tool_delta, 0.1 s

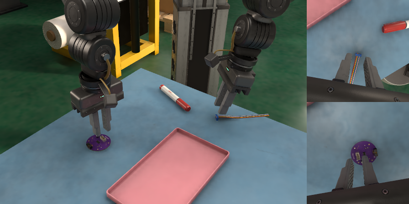R -125 508 602, 0 100 0, -75 0 -66, 18. L 178 502 685, -24 97 -4, -13 0 99, 26. Camera 548, 0 58 81, 100 0 0

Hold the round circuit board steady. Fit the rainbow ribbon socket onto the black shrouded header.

R502501519500500499500 L498500520500500500499
